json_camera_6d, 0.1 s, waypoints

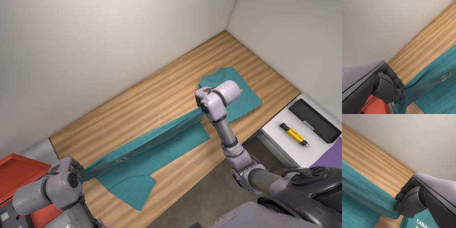R 145 -37 724, 10 52 85, -48 -72 50, 0, tips 14 36 125, 21 49 125, 5 51 126, -11 47 122, -28 49 110. L -377 236 619, 10 51 85, 48 72 -49, 0, tips 15 -36 125, 21 -51 126, 5 -52 126, -11 -48 122, -28 -48 110. Base. Camera 1694, 0 -36 -93
{"right": {"position": [0.145, -0.037, 0.724], "rotation": [-0.872, 0.457, -0.178, -0.480, -0.722, 0.498], "gripper": 0.000, "thumb": [0.014, 0.036, 0.125], "index": [0.021, 0.049, 0.125], "middle": [0.005, 0.051, 0.126], "ring": [-0.011, 0.047, 0.122], "little": [-0.028, 0.049, 0.110]}, "left": {"position": [-0.377, 0.236, 0.619], "rotation": [0.871, -0.458, 0.177, 0.481, 0.724, -0.493], "gripper": 0.000, "thumb": [0.015, -0.036, 0.125], "index": [0.021, -0.051, 0.126], "middle": [0.005, -0.052, 0.126], "ring": [-0.011, -0.048, 0.122], "little": [-0.028, -0.048, 0.110]}, "base": [0.000, 0.000, 0.000]}

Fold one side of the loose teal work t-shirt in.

{"right": {"position": [0.130, -0.052, 0.760], "rotation": [-0.871, 0.459, -0.175, -0.482, -0.729, 0.487], "gripper": 0.000, "thumb": [0.020, 0.077, 0.102], "index": [0.019, 0.026, 0.112], "middle": [0.005, 0.038, 0.119], "ring": [-0.010, 0.048, 0.122], "little": [-0.029, 0.048, 0.110]}, "left": {"position": [-0.393, 0.221, 0.653], "rotation": [0.871, -0.458, 0.177, 0.483, 0.734, -0.478], "gripper": 0.000, "thumb": [0.021, -0.078, 0.102], "index": [0.019, -0.027, 0.114], "middle": [0.005, -0.040, 0.119], "ring": [-0.010, -0.048, 0.122], "little": [-0.029, -0.048, 0.109]}, "base": [0.000, 0.000, 0.000]}
